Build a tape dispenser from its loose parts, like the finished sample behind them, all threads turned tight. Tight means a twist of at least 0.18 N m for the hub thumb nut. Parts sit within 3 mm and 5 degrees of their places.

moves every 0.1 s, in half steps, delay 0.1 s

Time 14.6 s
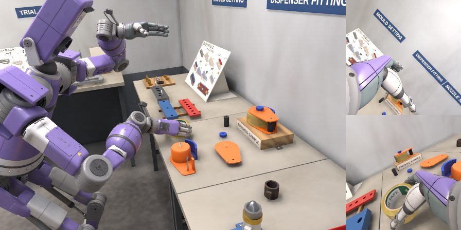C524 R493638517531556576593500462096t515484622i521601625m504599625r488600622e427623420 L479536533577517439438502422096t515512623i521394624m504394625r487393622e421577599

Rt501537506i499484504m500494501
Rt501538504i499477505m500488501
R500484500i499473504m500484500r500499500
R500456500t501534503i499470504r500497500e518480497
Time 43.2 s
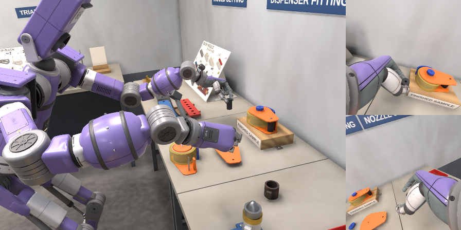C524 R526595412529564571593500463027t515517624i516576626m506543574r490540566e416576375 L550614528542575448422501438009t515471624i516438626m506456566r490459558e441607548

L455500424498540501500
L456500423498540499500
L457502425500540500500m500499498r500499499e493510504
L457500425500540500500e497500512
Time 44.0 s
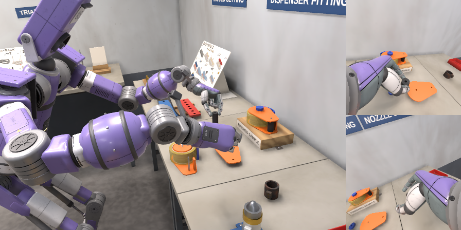C524 R526595412529564571593500463027t515517624i516576626m506543574r490540566e416576375 L530615495507575434401500489009t515471624i516438626m506455562r490457556e438612548

L458498423500538500500e509488496
L457500425500538500500e513482498
L456500423498540501500e515480492
L458498423498538501500e514482479
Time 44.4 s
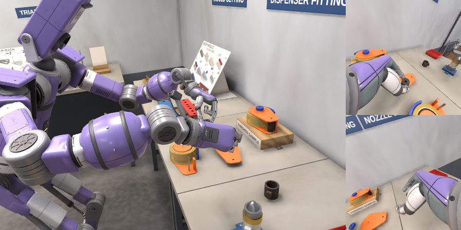C524 R526595412529564571593500463027t515517624i516576626m506543574r490540566e416576375 L521614479490575435401500516009t515471624i516438626m506455562r490457556e440610547

L457500421500540500500
L456500423500538500500
L456500423500538500500
L456502423500538500500
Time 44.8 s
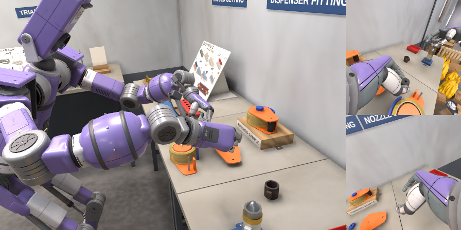C524 R526595412529564571593500463027t515517624i516576626m506543574r490540566e416576375 L511614463472574440410500543009t515471624i516438626m506455562r490457556e443606540

L457506425500536500500
L467516442500528500500
L478524460500518500500
L492518483500508500500
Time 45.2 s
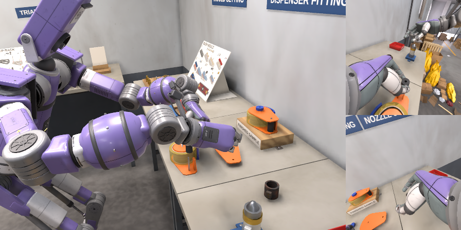C524 R526595411529564571593500463027t515517624i516576626m506543574r490540566e416576375 L503617450459575448422500562009t515471624i516438626m506455562r490457556e445603530

hold
hold
L499500502
hold
hold
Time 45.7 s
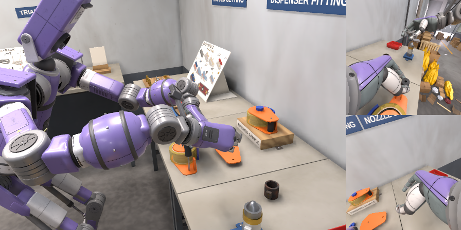C524 R526595412529564571593500463027t515517624i516576626m506543574r490540566e416576375 L502618448457575449423500564009t515471624i516438626m506455562r490457556e445603528

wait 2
L499504502
L499506502
L499510502
L500510500
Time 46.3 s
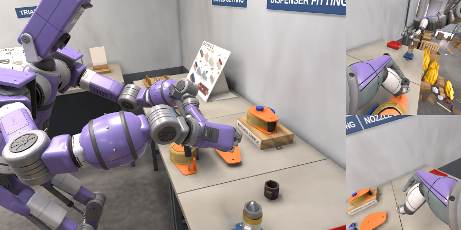C524 R526595412529564571593500463027t515517624i516576626m506543574r490540566e416576375 L502619449457575449423500564009t515471624i516438626m506455562r490457556e444603528

L500510500
L500510500
L500510500
L500508500
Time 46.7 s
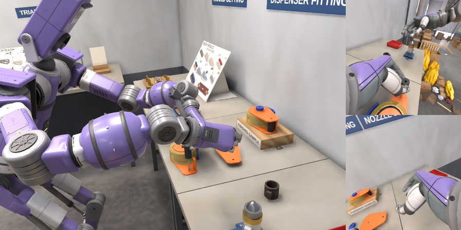C524 R526595412529564571593500463027t515517624i516576626m506543574r490540566e416576375 L502621449457575449423500564009t515471624i516438626m506455562r490457556e444604528

hold
hold
hold
L501522498500510500500
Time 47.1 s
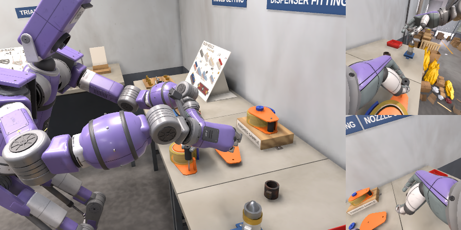C524 R526595412529564571593500463027t515517624i516576626m506543574r490540566e416576375 L502622449457575449423500564009t515471624i516438626m506455562r490457556e444604528

L503542497500520500500e510476480
L503550497500524500500e514464475
L503542497501520498500e514460473
R500500500 L501526498501512498500
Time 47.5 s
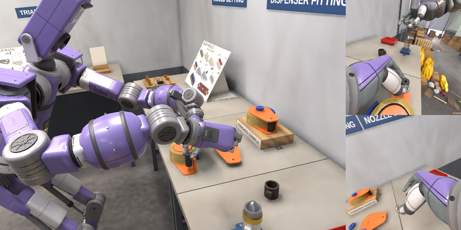C524 R526595412529564571593500463027t515517624i516576626m506543574r490540566e416576375 L502630448451575455432500573009t515471624i516438626m506455562r490457556e445600525

L500508500500504500500
hold
hold
L500502500
L500504500
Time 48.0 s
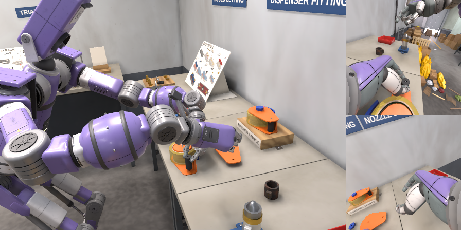C524 R526595412529564571593500463027t515517624i516576626m506543574r490540566e416576375 L502632448450575456435500576009t515471624i516438626m506455562r490457556e446597522

L500508500
L500510500
L500510500e503496503
L500508500e505494506
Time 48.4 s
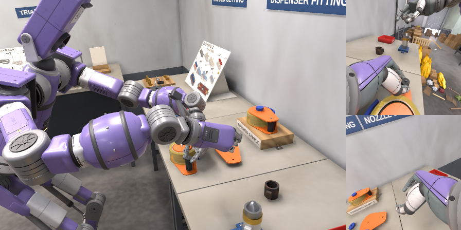C524 R526595412529564571593500463027t515517624i516576626m506543574r490540566e416576375 L502633448450575456435500576009t515471624i516438626m506455562r490457556e446597522

L500508500e503494505
Le502498501
hold
hold
